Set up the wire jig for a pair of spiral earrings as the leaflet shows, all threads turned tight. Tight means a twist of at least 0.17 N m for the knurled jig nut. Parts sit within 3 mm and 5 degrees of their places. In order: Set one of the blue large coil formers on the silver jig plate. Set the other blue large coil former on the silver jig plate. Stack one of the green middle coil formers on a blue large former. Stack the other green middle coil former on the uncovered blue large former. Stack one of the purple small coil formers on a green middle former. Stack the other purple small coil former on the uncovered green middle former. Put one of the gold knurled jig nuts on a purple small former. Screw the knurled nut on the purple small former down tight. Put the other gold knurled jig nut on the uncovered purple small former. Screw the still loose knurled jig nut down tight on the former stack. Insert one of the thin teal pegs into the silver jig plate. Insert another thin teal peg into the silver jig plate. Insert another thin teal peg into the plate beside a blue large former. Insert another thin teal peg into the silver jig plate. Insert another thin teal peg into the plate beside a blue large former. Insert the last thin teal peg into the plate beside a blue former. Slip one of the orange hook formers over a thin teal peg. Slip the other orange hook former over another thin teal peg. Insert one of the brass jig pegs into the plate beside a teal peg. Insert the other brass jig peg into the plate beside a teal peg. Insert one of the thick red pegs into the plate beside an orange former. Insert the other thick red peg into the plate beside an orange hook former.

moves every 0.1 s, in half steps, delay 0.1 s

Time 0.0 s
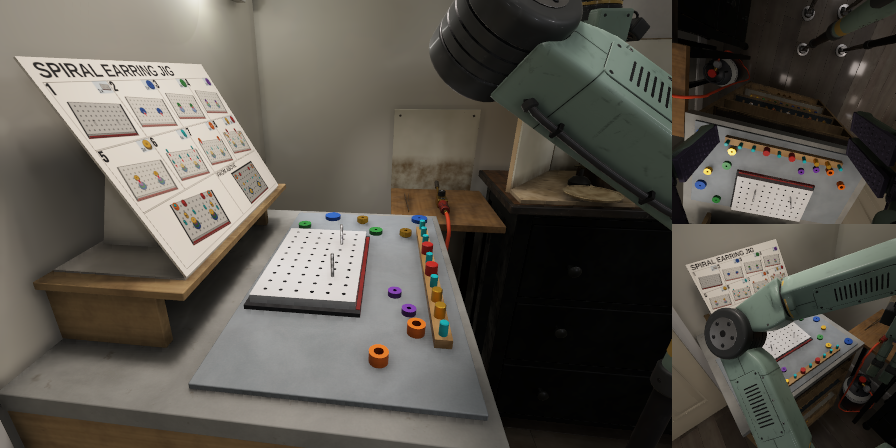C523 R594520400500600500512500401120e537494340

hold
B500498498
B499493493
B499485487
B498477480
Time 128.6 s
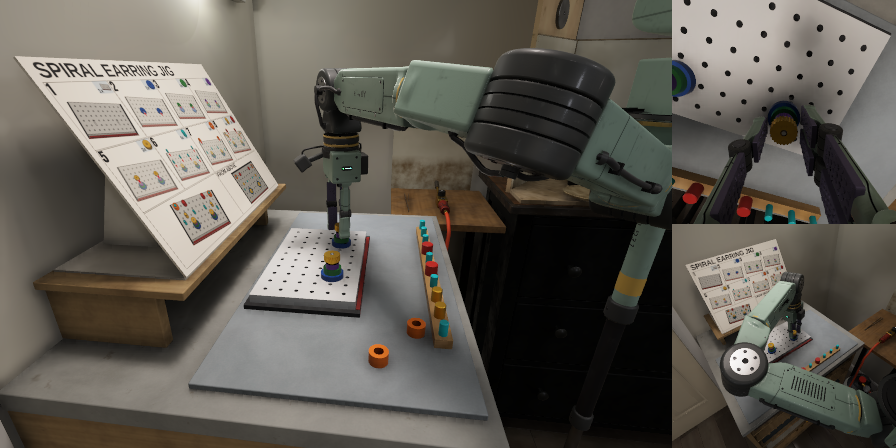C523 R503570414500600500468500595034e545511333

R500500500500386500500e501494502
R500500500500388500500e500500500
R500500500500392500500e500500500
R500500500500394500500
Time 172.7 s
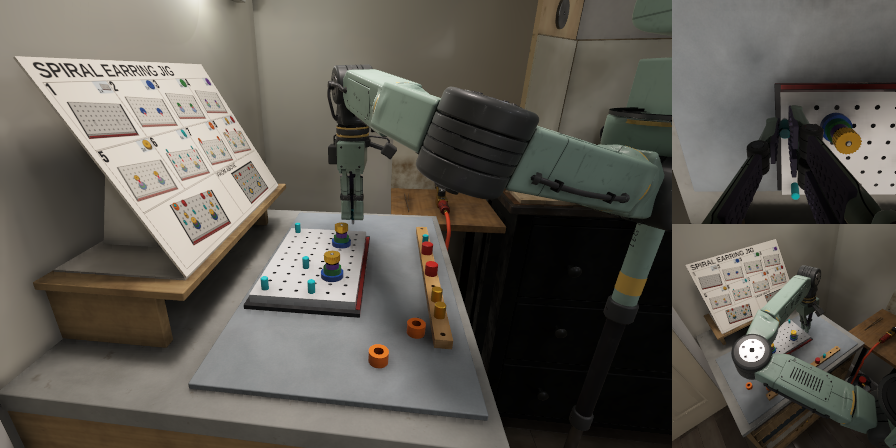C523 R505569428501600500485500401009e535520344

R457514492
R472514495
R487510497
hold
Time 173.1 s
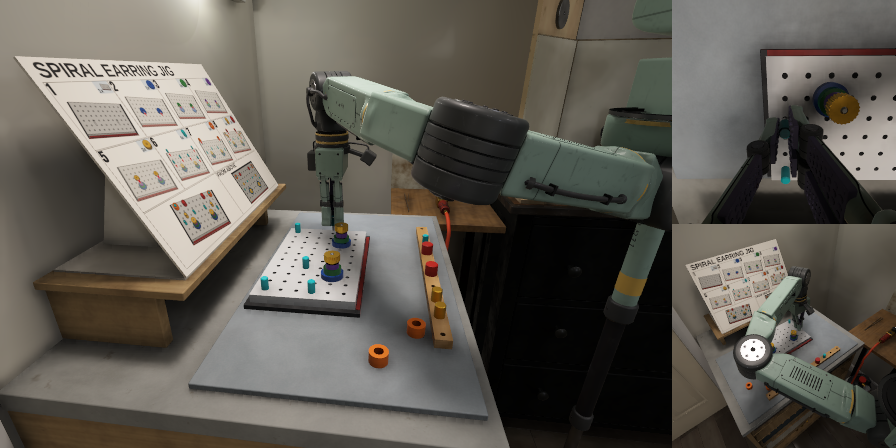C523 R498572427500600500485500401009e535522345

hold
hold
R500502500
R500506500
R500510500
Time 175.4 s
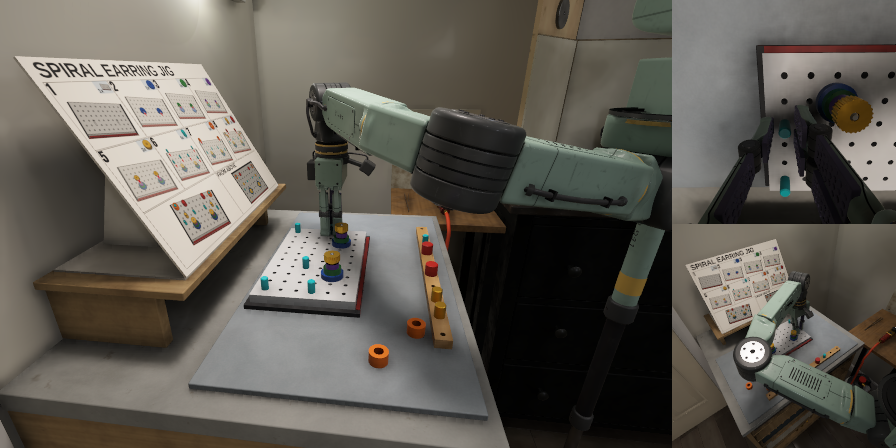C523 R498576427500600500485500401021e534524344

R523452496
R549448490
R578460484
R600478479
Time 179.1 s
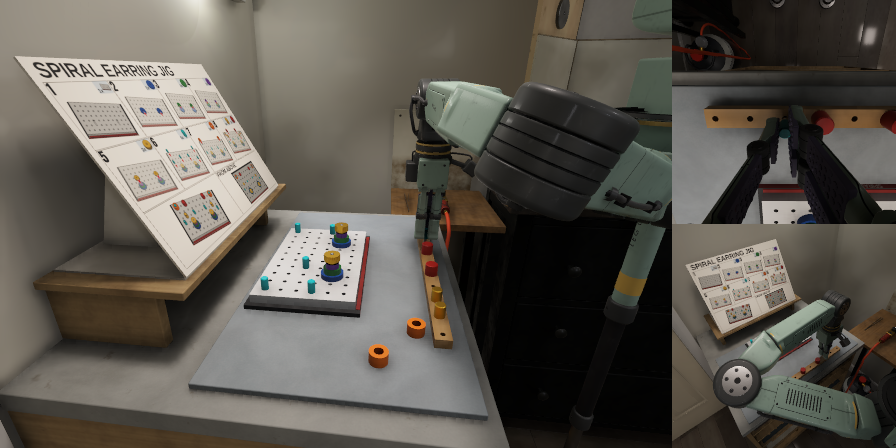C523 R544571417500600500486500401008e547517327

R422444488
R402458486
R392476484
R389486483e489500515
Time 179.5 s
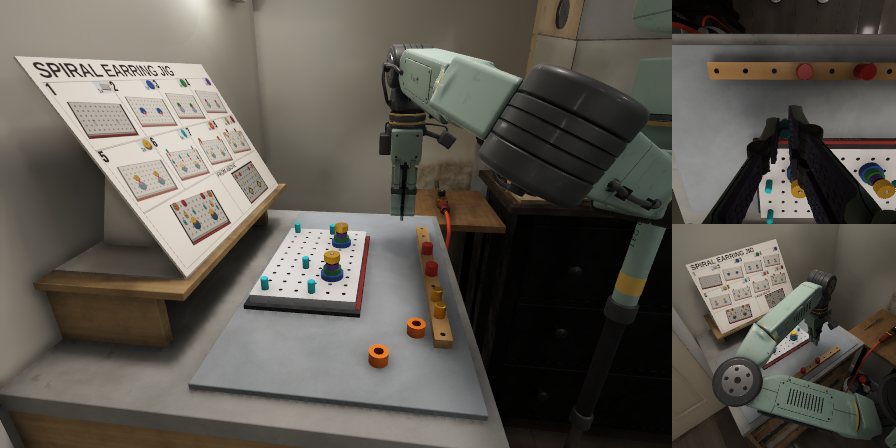C523 R527560415501600500486500401008e546516329

R386494483
R389500483
R392512484
R401524484
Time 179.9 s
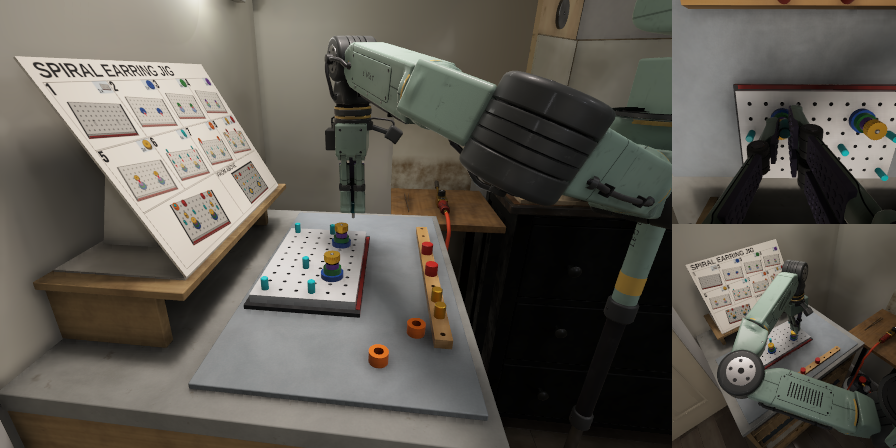C523 R505559412501600500486500401008e543517332

R429544490
R461558497
R486552499
R497538500
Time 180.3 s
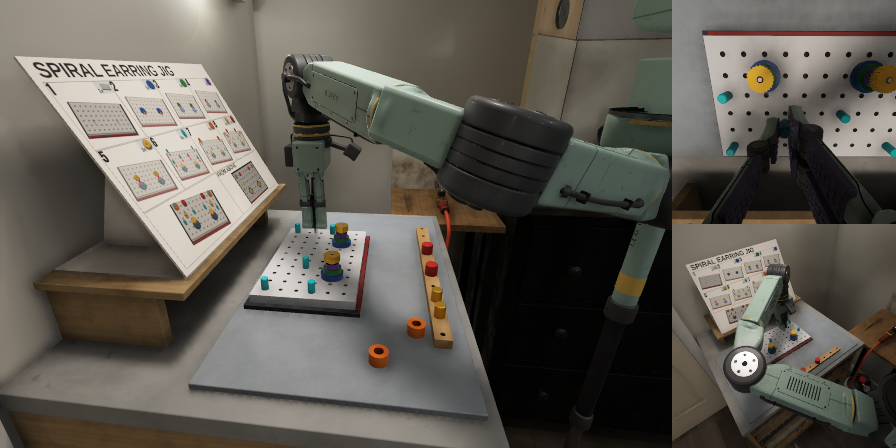C523 R490568409501600500486500401008e539523336

R500520500
hold
R500500500
hold
hold
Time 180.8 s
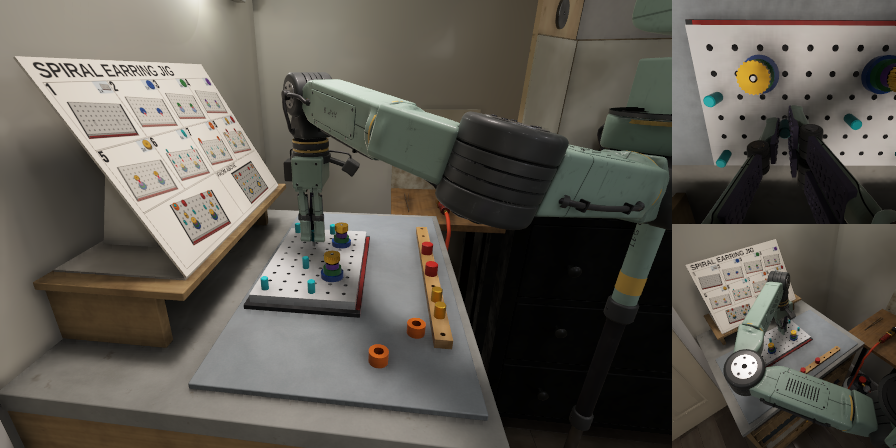C523 R490572409500600500486500401008e539524335

R500504500
R500506500
R500510500
R500510500
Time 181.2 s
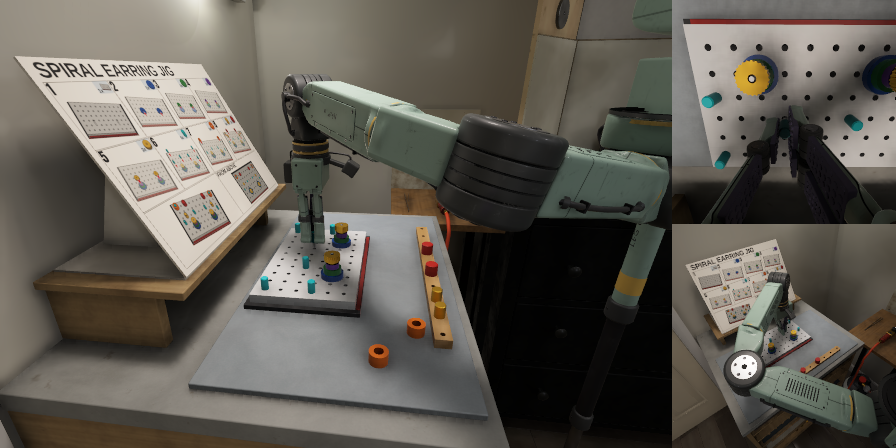C523 R490573409500600500486500401008e539525335

R500512500
R500514500
R500514500
R500510500
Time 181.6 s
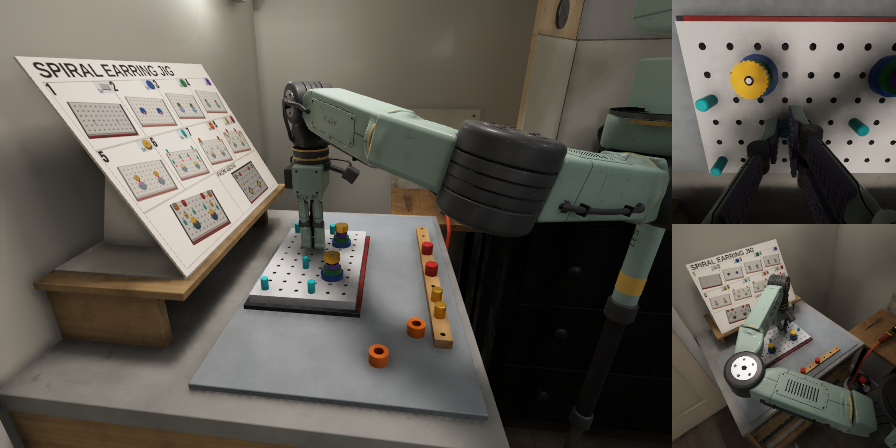C523 R490576409500600500486500401008e539526335

hold
hold
R500502500500500500512
hold
hold
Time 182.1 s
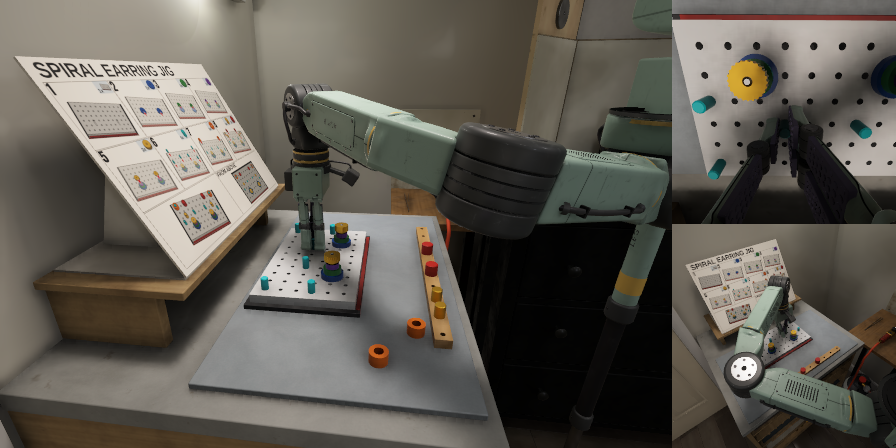C523 R490576409500600500486500401009e539526335

hold
hold
hold
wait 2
R500476500
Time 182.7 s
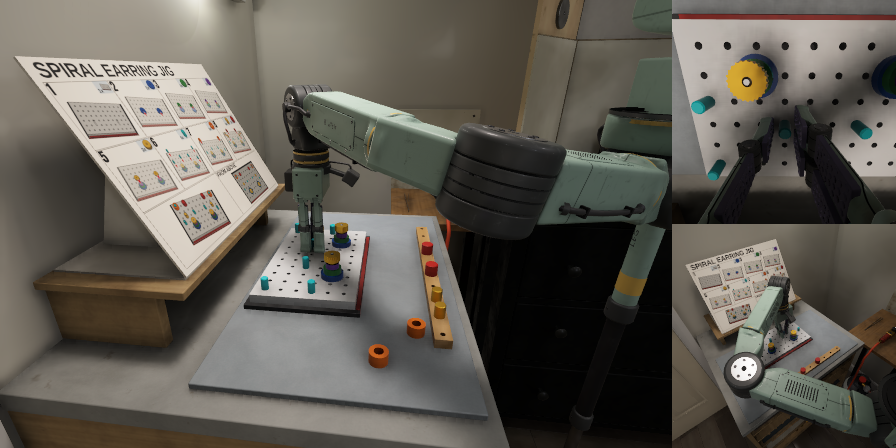C523 R490577409500600500486500401021e539527335

R503452497500502500518
R516442476500504500500
R531446453500506500500
R547462432500510500500
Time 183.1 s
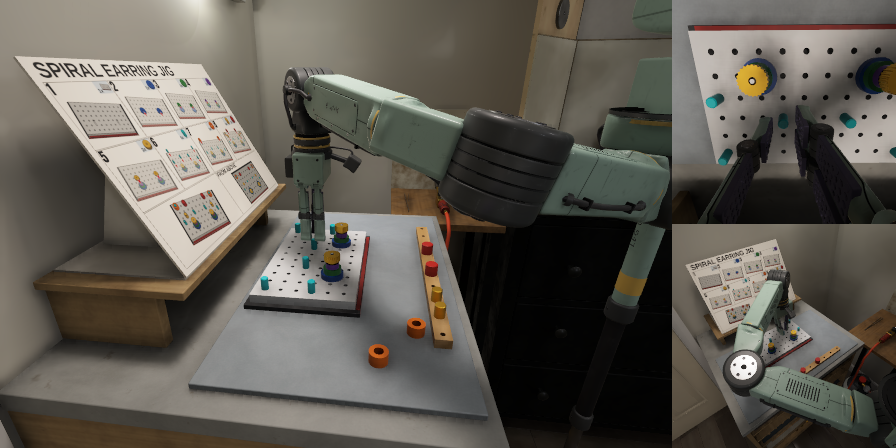C523 R492567406500600500484500401029e543521331

R555480422500510500500e564478430
R557494416499510498500e576470428
R557500416499510498500e577486430
R559506414500510497500e577510430
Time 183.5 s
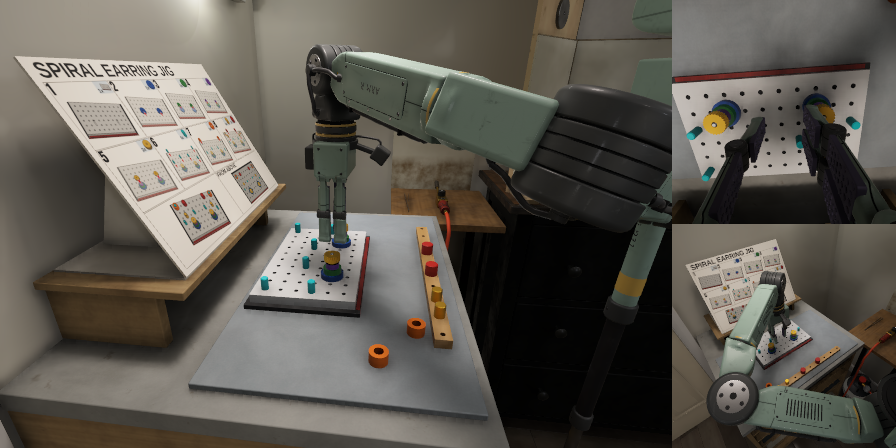C523 R503563389499600500477499403039e558518315

R557510416500510497500e577520436
R557516416499512498500
R557520418499512498500
R555524422499510498500
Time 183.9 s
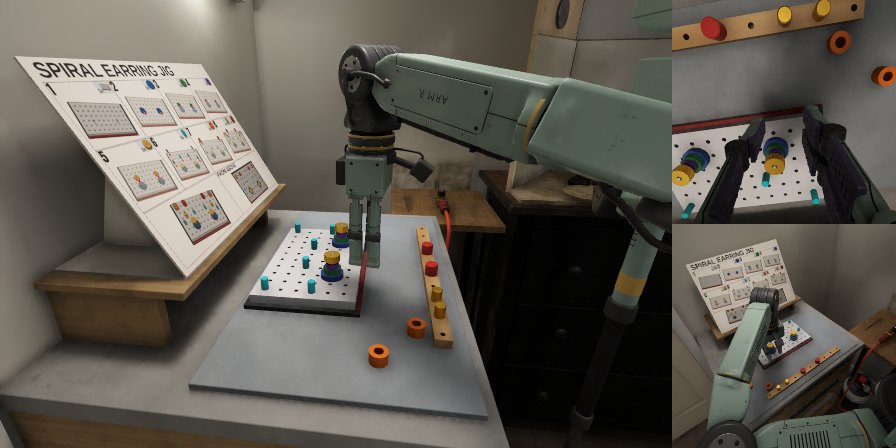C523 R514565373499600500470500405039e571521305

R550528426500510500500
R542530436500510500500
R533530452500510497500
R521528469500508497500
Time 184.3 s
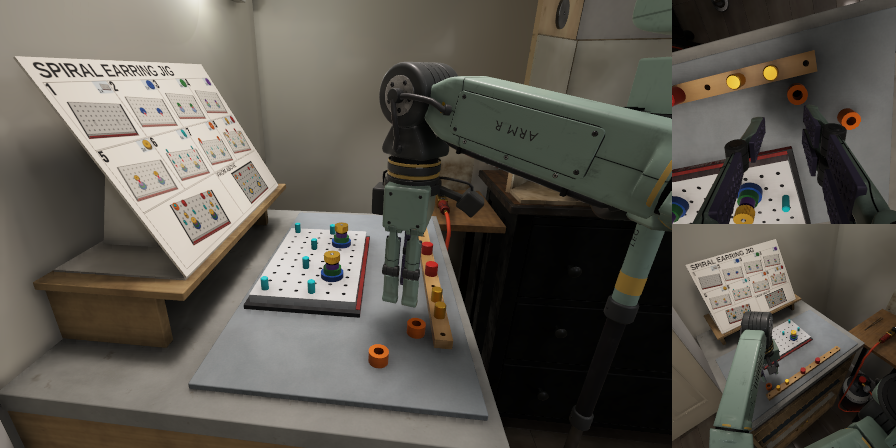C523 R525570358499600500463500407039e588529296

R511524485499506498500
R503514495
hold
R500500500
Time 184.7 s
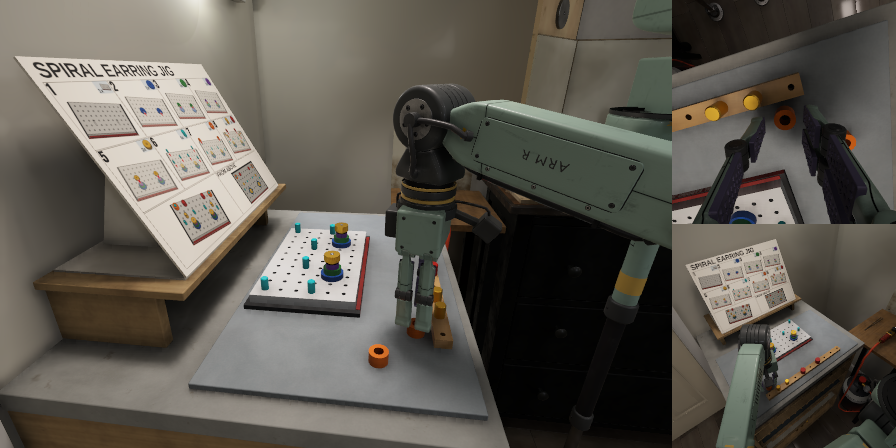C523 R528575353500600500459500409039e593533294

hold
R500502500
R500518500
R500532500
R500530500
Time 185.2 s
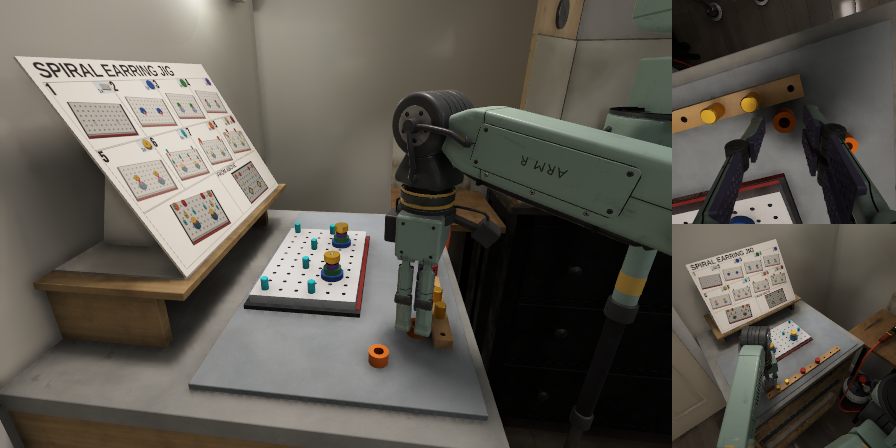C523 R528579353500600500459500409039e593534293

R500520500
hold
hold
R500500500500500500461
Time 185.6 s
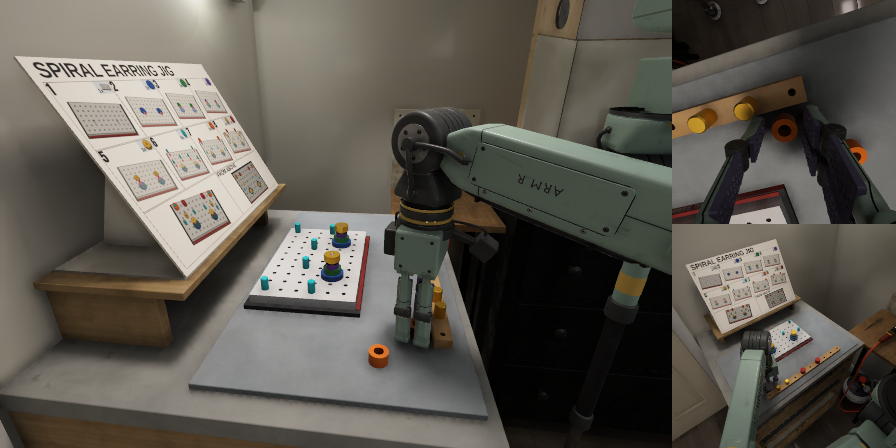C523 R528581353500600500459500409039e593536293

hold
hold
hold
hold
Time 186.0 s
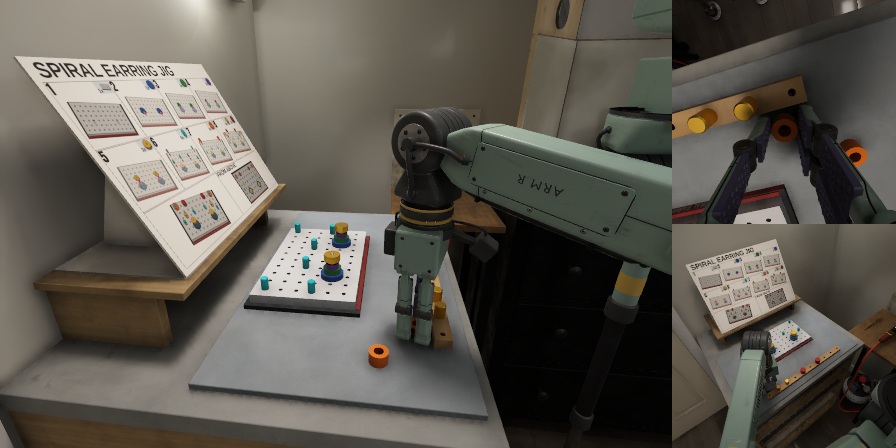C523 R528581353500600500459500409023e593536293

hold
hold
hold
hold
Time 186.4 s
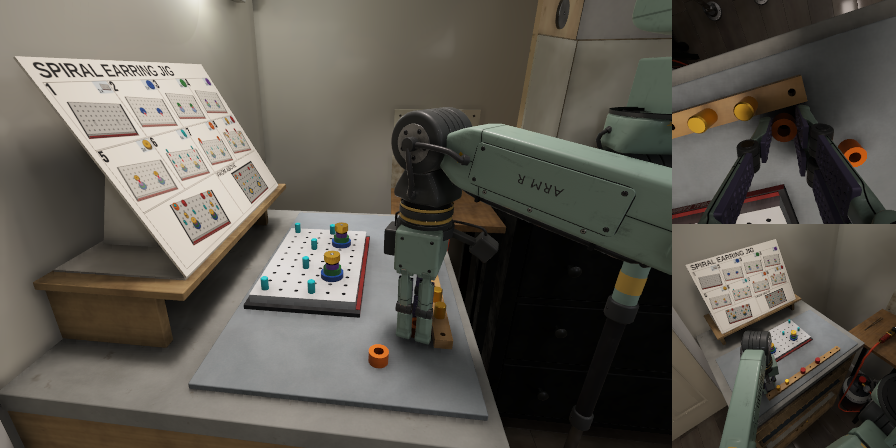C523 R528581353500600500459500409022e593536293

hold
R500490500
R498478501
R493458511500496500500
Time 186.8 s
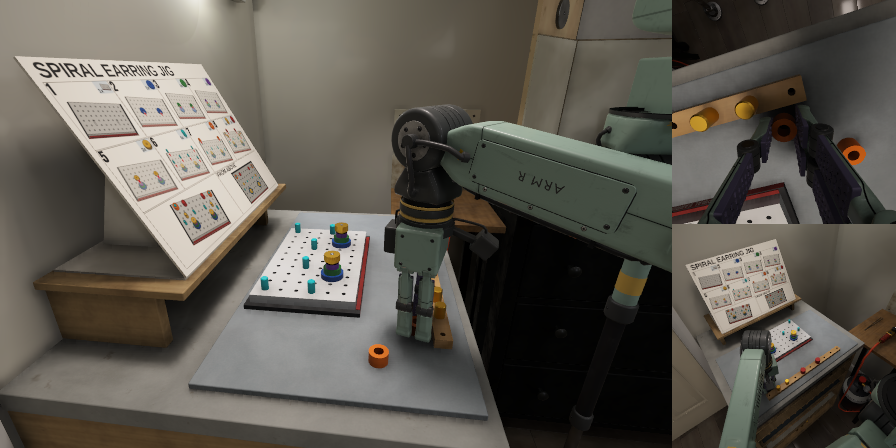C523 R528580353500600500459500409022e593535293

R487444524500494500500
R470444546500494500500
R456450569500492500500
R446460582500492500500
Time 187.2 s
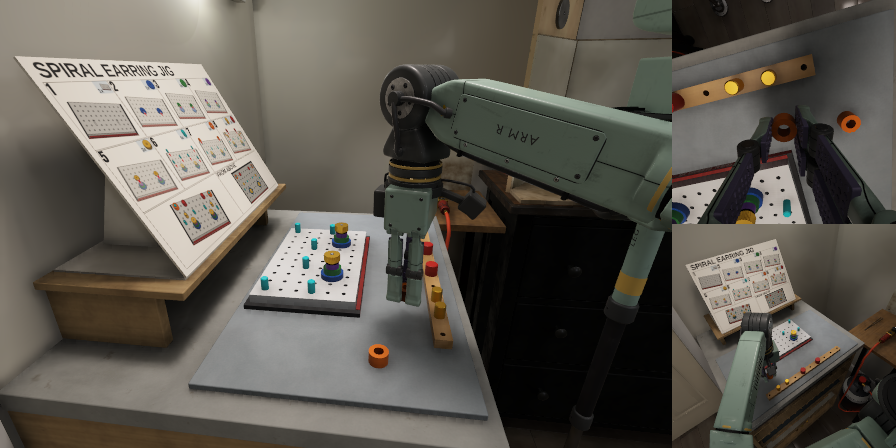C523 R522568363500600500463500407022e582526298

R446472585501492502500
R446484588501492502500
R444488592501492502500e418470564
R443494590500492500500
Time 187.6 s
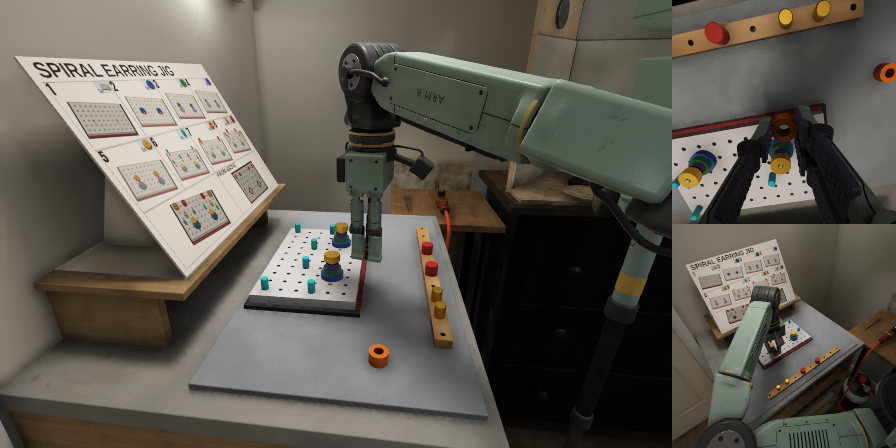C523 R510563382501600500469500405022e563519311

R443498587501492502500
R441502589501492502500
R443504590500492503500
R443506590500492503500
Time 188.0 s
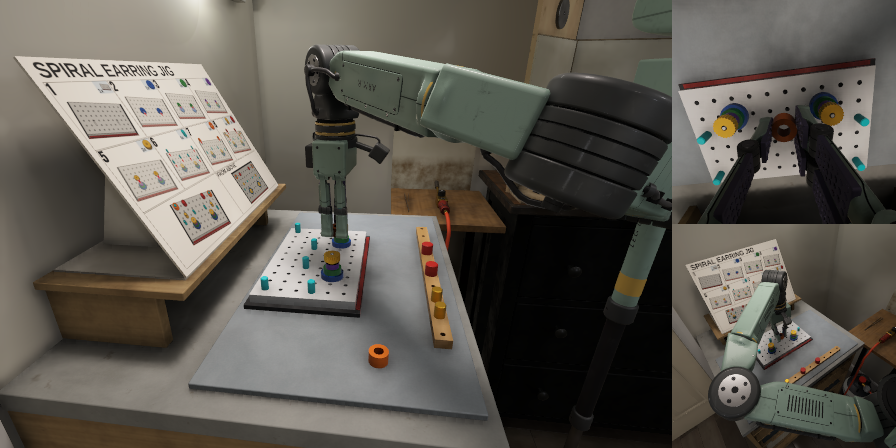C523 R498563401501600500475500403022e547516327

R443510587501492502500
R444514586501492502500
R446516582501492502500
R454518570500492503500
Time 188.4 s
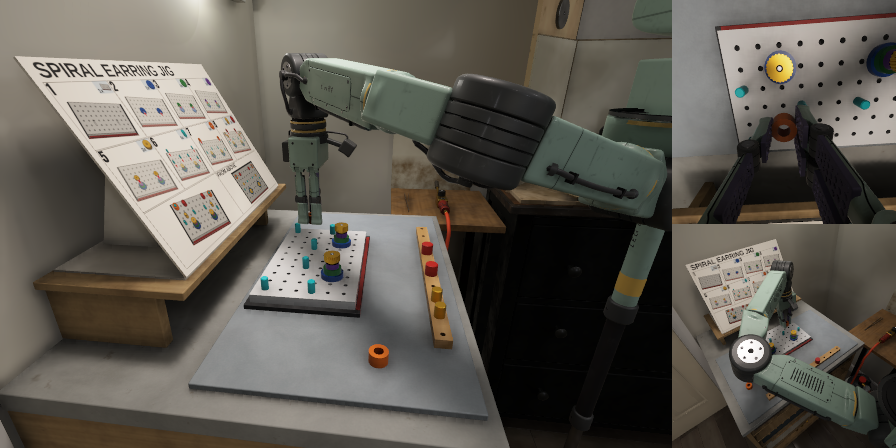C523 R486565420501600500481500402022e536517346

R461518556500492503500
R474520537501494502500
R485518523501496502500
R492512509
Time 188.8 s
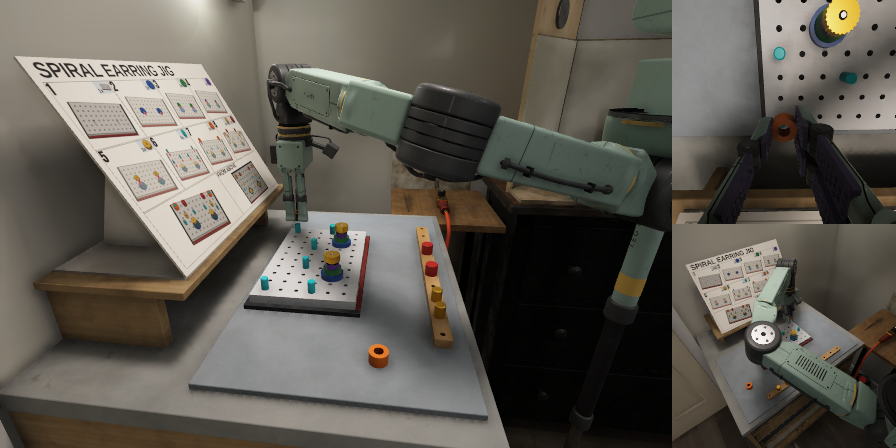C523 R480569429500600500485500401022e531519356

R497504503500498500500
hold
R500500500500500500500
hold
R499504498
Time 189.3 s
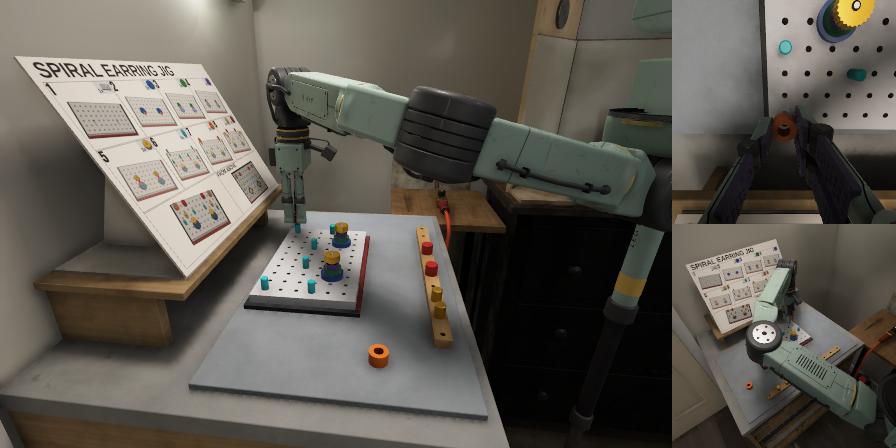C523 R480570430500600500486500401022e531519356

R499506498
R499508498
R502508499
R502508499
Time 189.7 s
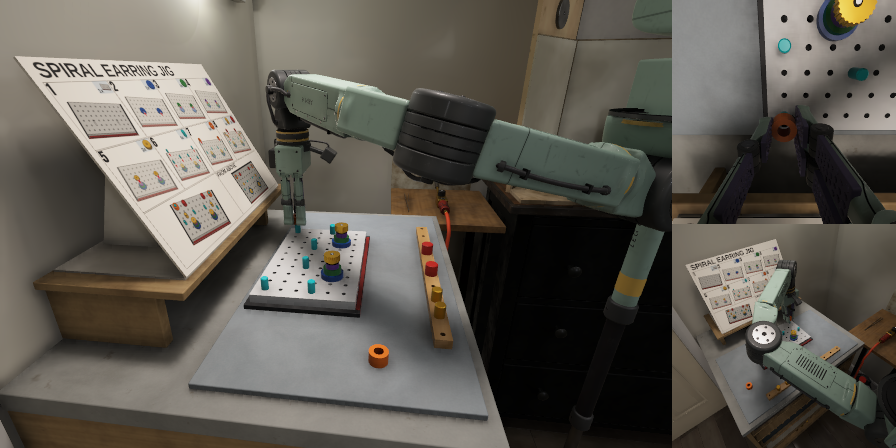C523 R480571429500600500486500401022e531520356

R500508500
hold
hold
hold
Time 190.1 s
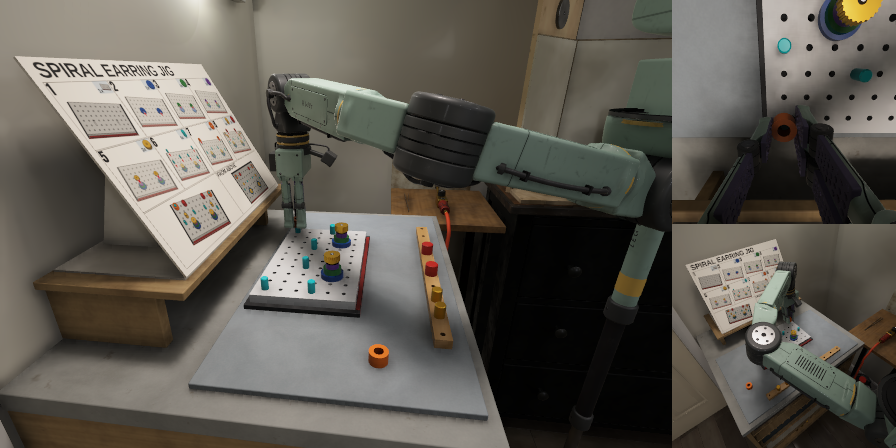C523 R480572429500600500486500401022e531521356

R500508500
R500516500
R500518500
R500514500
R500510500
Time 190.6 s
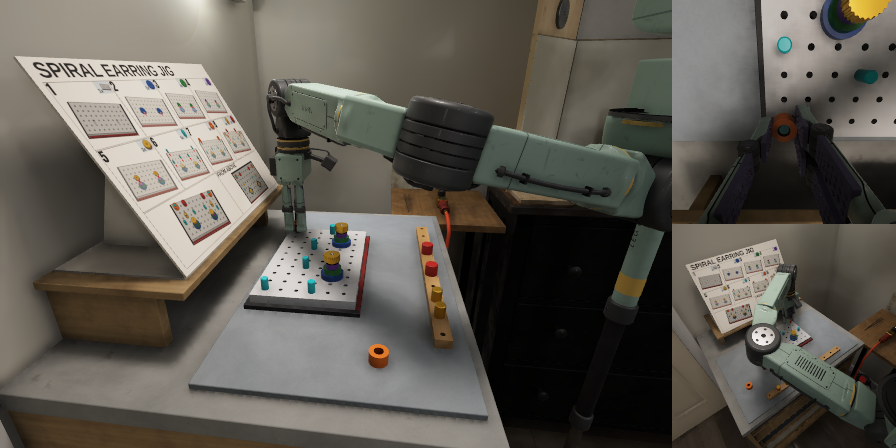C523 R480575429500600500486500401022e531522355

R500506500500500500512
hold
hold
hold
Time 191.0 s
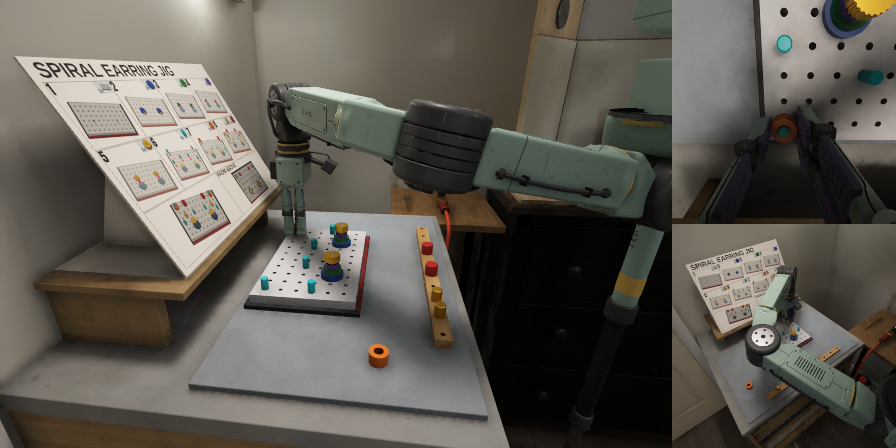C523 R480576429500600500486500401033e531522355

R500496500
R500476500
R502456493500500500505
R514454464
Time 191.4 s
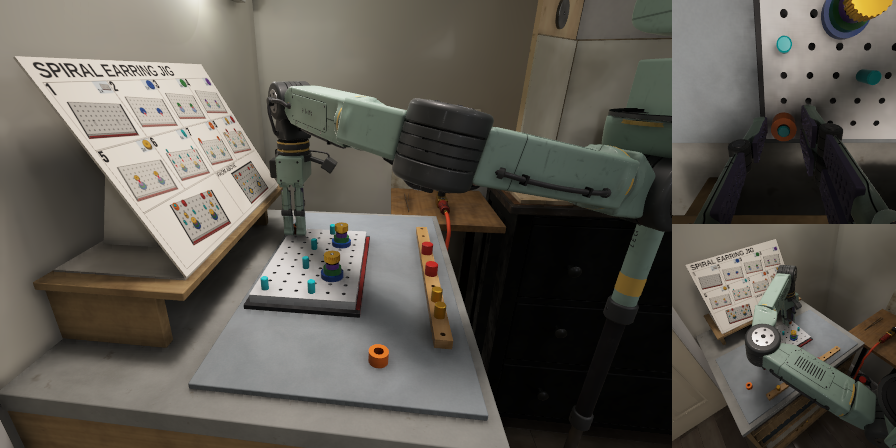C523 R480573429500600500486500401034e531520355

R527464430
R533474409
R537480401
R538486400
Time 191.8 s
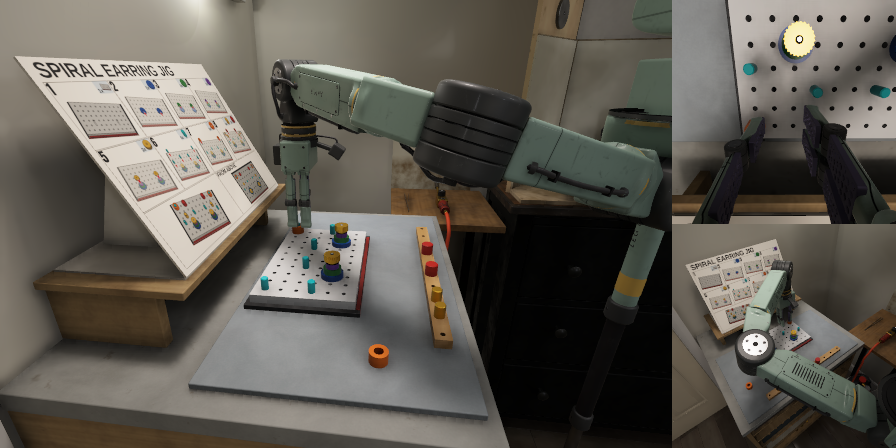C523 R486566414499600500486500401039e539517339

R537488401
R537492401
R538494400
R539496397
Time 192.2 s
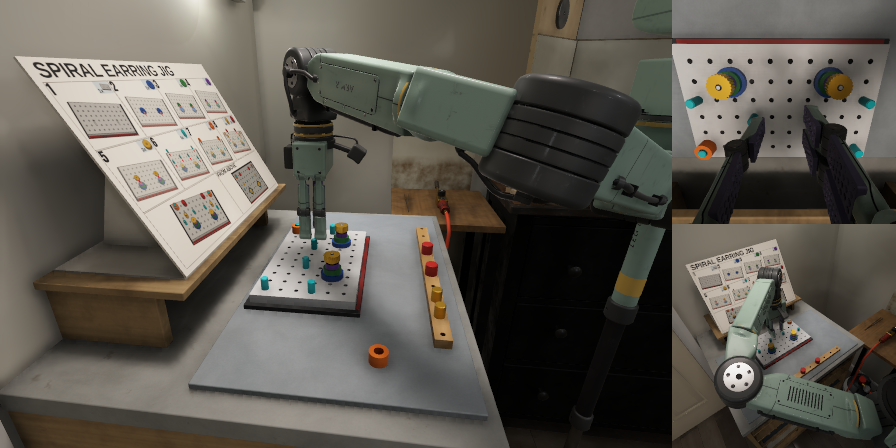C523 R494563393499600500486500401039e552517321

R538496400
R538500400e573504438
R538504400
R538508400
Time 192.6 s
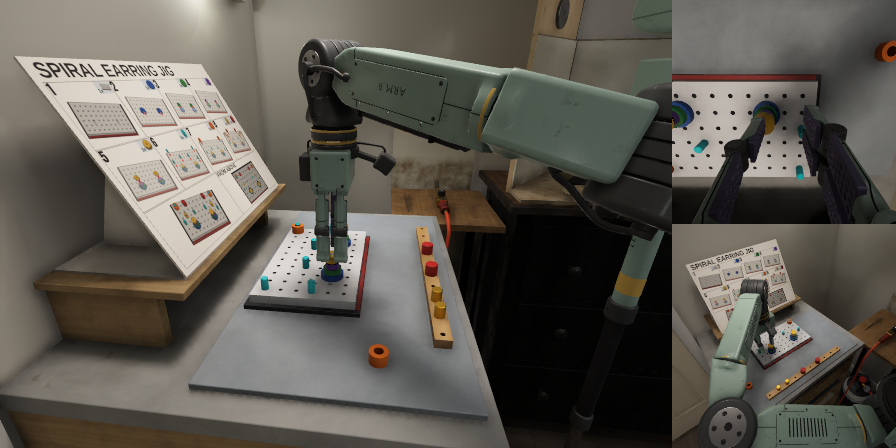C523 R501563374499600500486500401039e564518311

R538512400
R535518405
R533528412
R528536427
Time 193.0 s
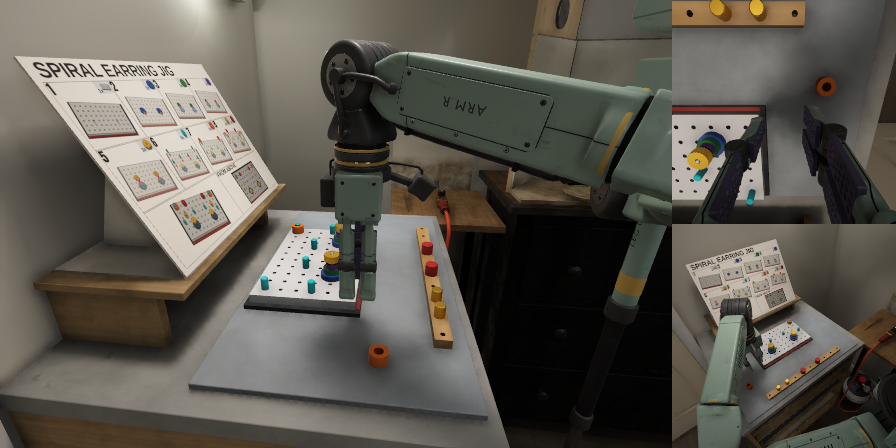C523 R509565352500600500486500401039e580522300

R520542446
R510536471
R504530486
R502518496
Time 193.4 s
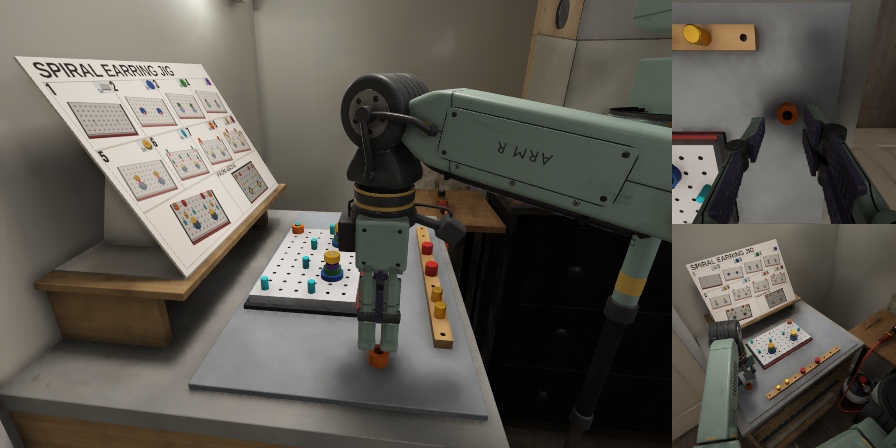C523 R513574340500600500486500401039e590529295

hold
hold
hold
R500516500
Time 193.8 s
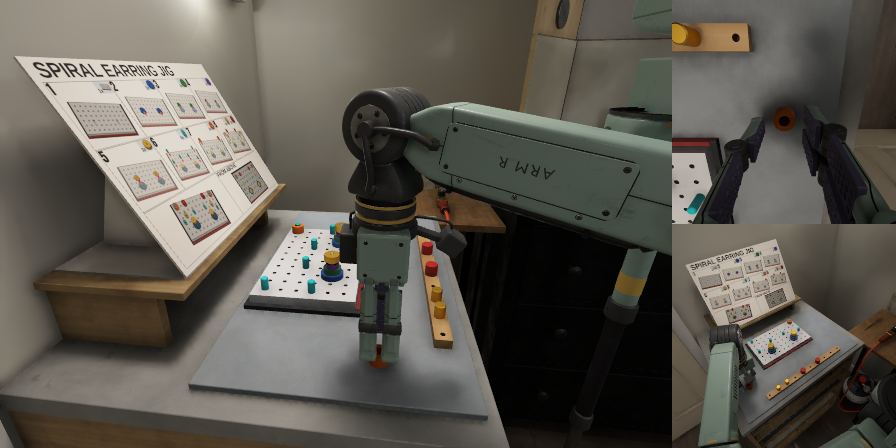C523 R513576340500600500486500401039e590529295

R500532500
R500530500
R498518501
R500508500
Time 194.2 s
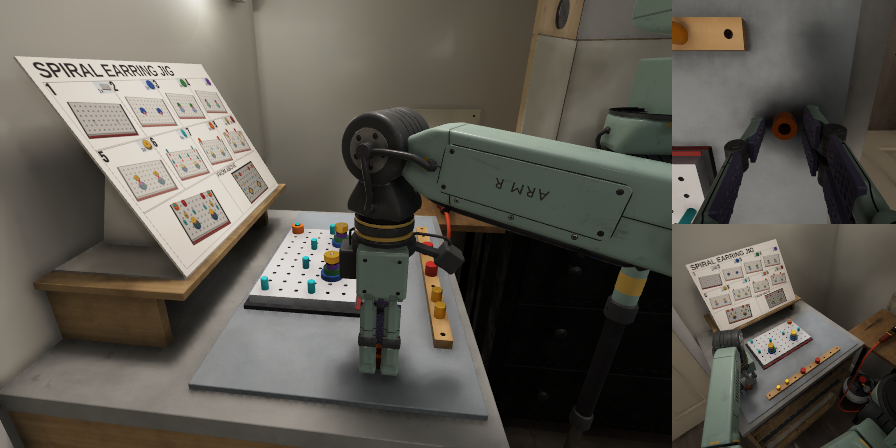C523 R513581340500600500486500401039e590532295

R500504500
hold
R500500500500500500461
hold
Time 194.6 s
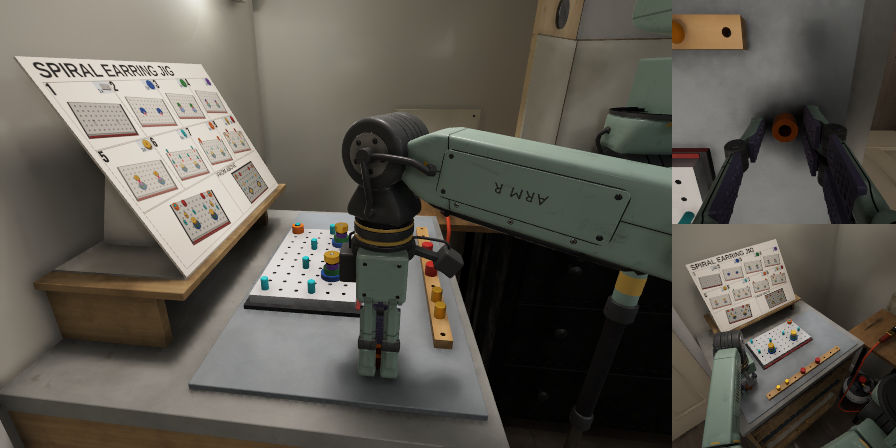C523 R513581340500600500486500401038e590532294

hold
hold
hold
hold
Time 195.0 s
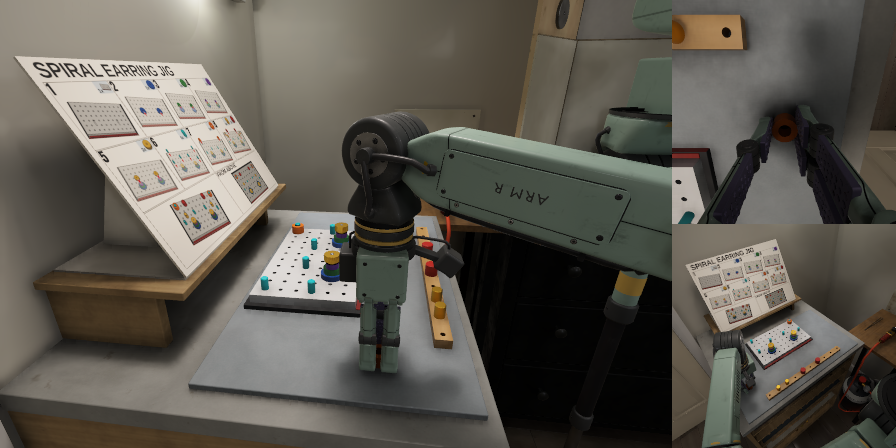C523 R513581340500600500486500401023e591532294

hold
hold
hold
hold
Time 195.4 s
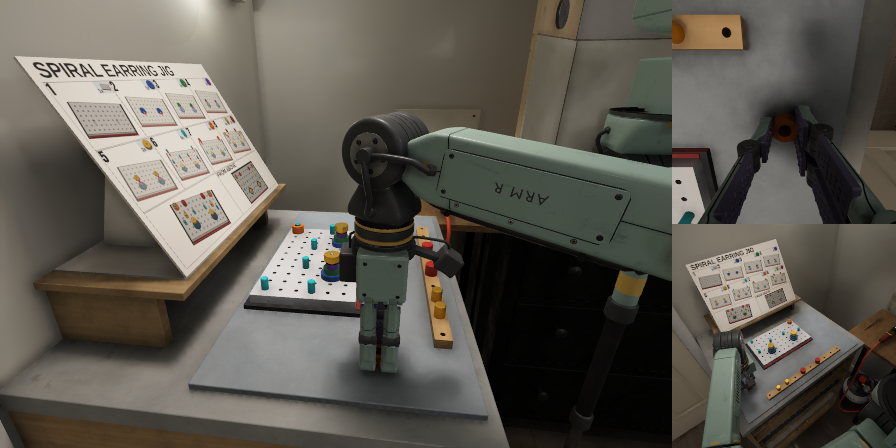C523 R513581340500600500486500401022e591532294

R500484500
R497466503
R479452518
R454446536
